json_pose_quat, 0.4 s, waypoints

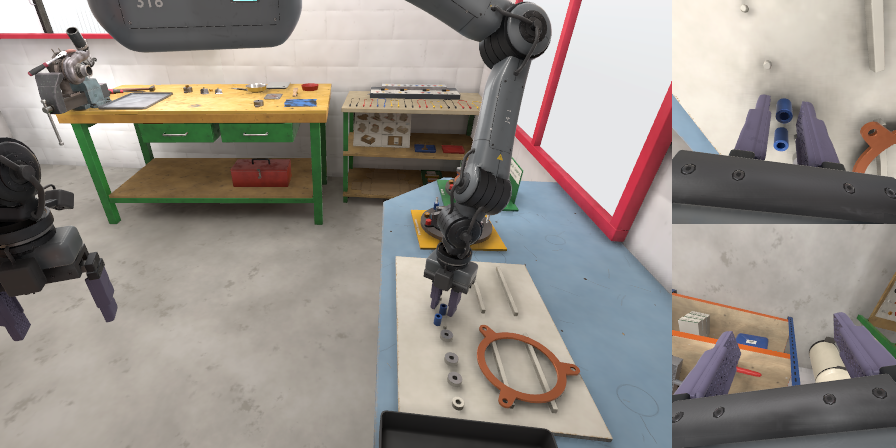R 308 -243 259, 0 0 -100, 0 100 0, 94. L 247 401 34, 0 0 -100, 82 57 0, 29. Base. Camera 753 -5 613, -82 25 -52, 30 95 -1
{"right": {"position": [0.308, -0.243, 0.259], "rotation": [0.000, 0.000, -1.000, 0.000], "gripper": 0.094}, "left": {"position": [0.247, 0.401, 0.034], "rotation": [0.002, 0.462, 0.887, 0.000], "gripper": 0.029}, "base": [0.000, 0.000, 0.000]}

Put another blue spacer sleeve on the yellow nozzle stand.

{"right": {"position": [0.307, -0.243, 0.259]}, "left": {"position": [0.248, 0.401, 0.034], "gripper": 0.000}}
